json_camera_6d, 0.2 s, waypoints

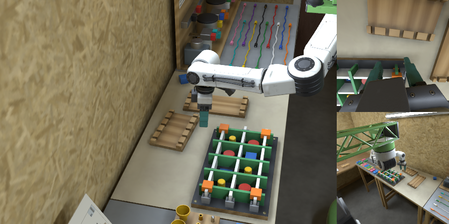R 125 23 1629, 1 81 59, 6 -59 80, 53. Base. Camera 1081, -4 -81 -59
{"arm": {"position": [0.125, 0.023, 1.629], "rotation": [-0.998, -0.029, 0.056, 0.062, -0.590, 0.805], "gripper": 0.053}, "base": [0.000, 0.000, 0.000]}

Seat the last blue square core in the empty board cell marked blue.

{"arm": {"position": [0.117, -0.004, 1.678], "rotation": [-0.998, -0.025, 0.052, 0.057, -0.592, 0.804], "gripper": 0.053}, "base": [0.000, 0.000, 0.000]}
